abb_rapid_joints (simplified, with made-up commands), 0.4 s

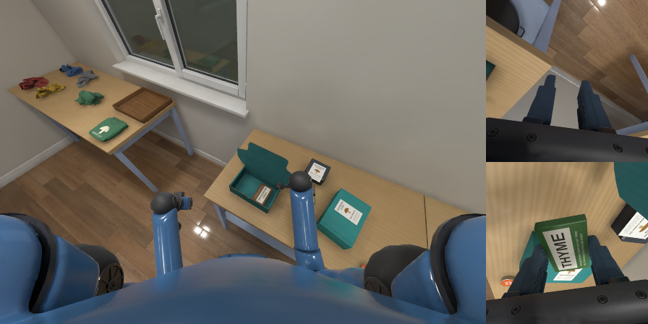R joints -4 -7 126 -24 -111 90, 394 -280 189, 13 -38 -92, 98 -8 17, 54. L joints 12 -19 132 3 -93 -11, 374 264 163, 35 1 -94, 0 100 1, 31. Torso joints 824. Base. Head 0 55. Camera 101 0 889, 57 0 -82, 0 -100 0
T_ROB_R: MoveAbsJ [-4.0,-7.3,126.1,-24.4,-110.7,90.4], v10, fine, tool0;
T_ROB_R: g_MoveTo 53.7;
T_ROB_L: MoveAbsJ [11.9,-19.4,132.2,3.4,-92.6,-11.5], v10, fine, tool0;
T_ROB_L: g_MoveTo 31.2;
Set_torso [823.8];
Set_base [0.0,0.0,0.0];
Set_head [0.1,55.1];

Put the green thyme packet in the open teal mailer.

T_ROB_R: MoveAbsJ [-19.3,-3.6,119.6,-22.9,-111.2,106.5], v300, fine, tool0;
T_ROB_R: g_MoveTo 51.8;
T_ROB_L: MoveAbsJ [12.0,-19.4,132.1,3.5,-92.6,-11.5], v10, fine, tool0;
Set_base [0.0,0.1,0.0];
